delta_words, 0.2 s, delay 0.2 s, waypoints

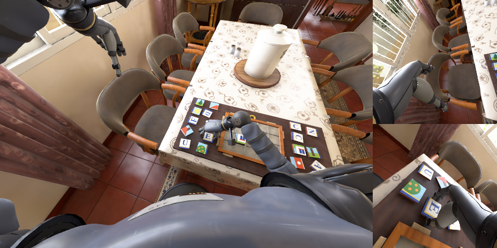R 124 624 311, 0 100 0, -95 0 30, 51, tips 15 12 124, 24 78 126, 7 78 125, -10 40 60, -21 41 54. L -216 232 388, 0 100 0, 18 0 -98, 96, tips 15 12 123, 21 -106 124, 4 -106 125, -13 -107 122, -28 -104 102. Base. Camera 653, 0 84 54, 100 0 0

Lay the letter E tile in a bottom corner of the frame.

R up 6 close 15t500510499i499495499m500495499r500500497l500500498 L up 1 B500500500
